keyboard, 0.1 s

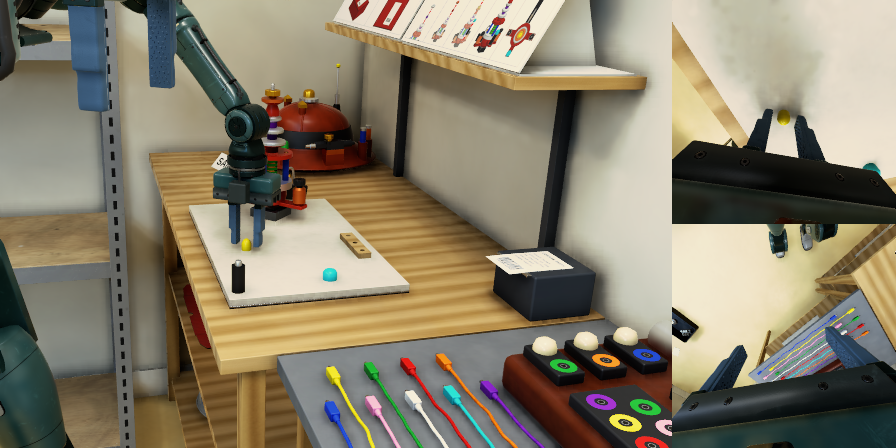R -159 97 614, 0 100 0, 20 0 98, 110. L -140 475 1302, 0 100 0, 96 0 -29, 32. Base. Camera 1273, 1 32 95, 100 -4 0

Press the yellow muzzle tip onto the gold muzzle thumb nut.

L> f2
